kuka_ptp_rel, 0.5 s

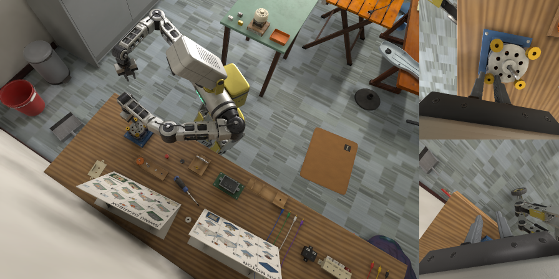R joints 129 82 -125 114 -84 92 125, 359 -386 162, 0 0 -100, -100 7 0, 30. L joints 90 -20 -96 50 -87 86 6, 438 -163 99, 0 0 -100, 90 44 0, 21. Torso joints 428. Base. Camera 407 579 1394, -20 -31 -93, -88 48 3

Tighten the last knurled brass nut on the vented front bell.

L: PTP_REL {A1 -0.39, A2 0.06, A3 0.67, A4 -0.12, A5 -0.51, A6 0.20, A7 -64.36}
L: GRIP(0.0)
